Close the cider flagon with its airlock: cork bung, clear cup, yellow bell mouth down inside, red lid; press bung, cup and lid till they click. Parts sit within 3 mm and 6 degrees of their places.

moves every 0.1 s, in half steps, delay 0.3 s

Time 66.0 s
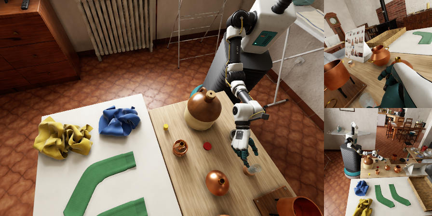C558 R616668292553554435426492433044t515506624i515587625m506544574r490540566l479539560e628666416

hold
hold
hold
R510506502t499505500i500494500
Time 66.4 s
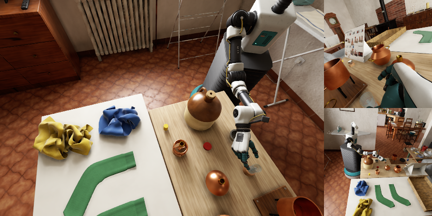C558 R617670291553554434425492434044t515506624i515587625m506544574r490540566l479539560e628666416

R520514499
R528526493i500494500
R529532485500498500500t500504500i500495500
R526534480502498500500t500504500i500495500
R519530483502500498500i500495500
R512518488503500496500t500504500i500495500
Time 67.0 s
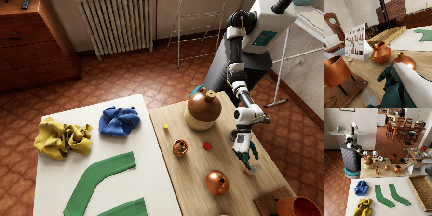C558 R620673290553554434425492434037t515510624i515581625m506544574r490540566l479539560e630666416

R509510495503500496500t500504500i500495500
R504500499503500496500t500504500i500495500
R502498500505500497500t500504500i500495500
R500494500505500497500t500504500i500495500
